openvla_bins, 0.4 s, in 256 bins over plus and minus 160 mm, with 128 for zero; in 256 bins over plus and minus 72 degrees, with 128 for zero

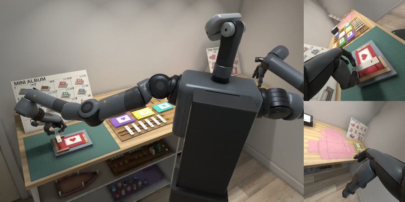R 617 -121 1246, -7 85 52, 21 -50 84, 96, tips 17 -13 122, 29 106 123, 6 107 125, -18 107 121. L -502 168 1129, -7 84 53, -74 32 -60, 6, tips 17 -30 108, 25 -60 109, 6 -44 63, -13 -42 57. Base. Camera 847, 7 -85 -52

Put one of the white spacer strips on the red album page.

128 128 128 128 128 128 255 128 128 128 128 128 128 128 128 128 128 128 128 129 130 128 128 128 128 0 128 128 128 128 128 128 128 128 128 128 128 128 128 128 128
